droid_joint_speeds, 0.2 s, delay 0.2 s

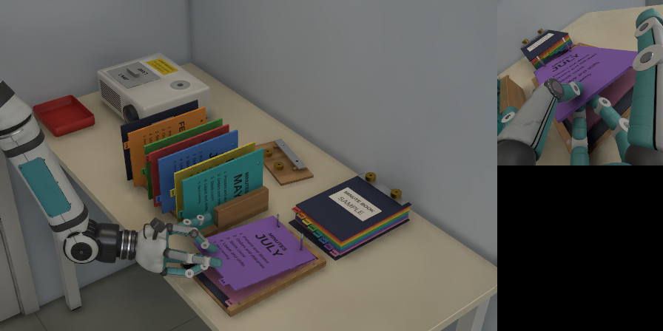R joints 52 76 83 160 58 -5, 592 -563 807, 80 -56 -20, -28 -6 -96, 2, tips 0 -7 145, 94 -30 144, 5 10 144, -6 7 146, -98 -31 142. Torso joints 708. Base. Camera -51 -1415 1756, 54 62 -57, 76 -65 1

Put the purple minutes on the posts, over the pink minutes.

[-0.02, -0.09, 0.05, 0.01, -0.21, -0.08, 0.92, 0.000, 0.000, 0.000, 0.000, 0.000, 0.000, 0.000, 0.000, 0.000, 0.000, 0.000, 0.000, 0.000, 0.000, 0.000, 0.000, 0.000, 0.000, 0.00]
